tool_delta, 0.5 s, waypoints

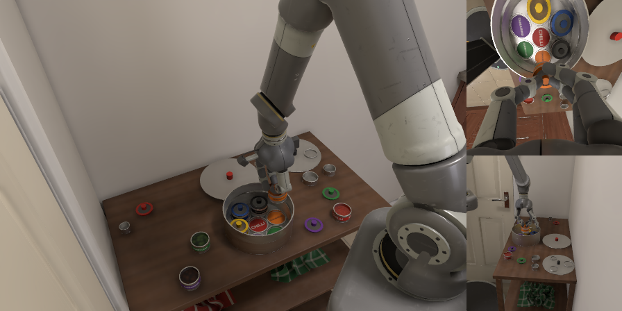R 93 712 717, 8 99 9, -32 -6 95, 10, tips 0 -15 174, 30 5 174, 0 19 179, -30 95 176. Base. Camera 870, -3 64 76, 100 4 0

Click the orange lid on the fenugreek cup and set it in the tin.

R507494578499499500490t500511495i500500500m500485495r500500500 B500500500
